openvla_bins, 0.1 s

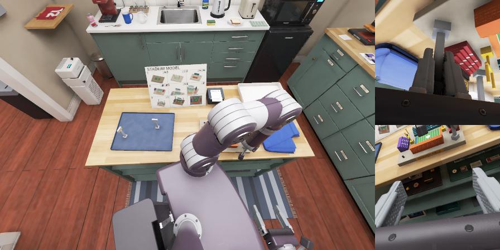R 324 350 574, -7 -59 81, 98 11 17, 94. L 370 113 844, 36 15 92, -69 -62 37, 15. Base. Head 67 60. Camera 865, 0 -51 -86

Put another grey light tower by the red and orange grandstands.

128 128 128 128 128 128 255 127 128 129 128 128 128 103 128 128 128 128 128
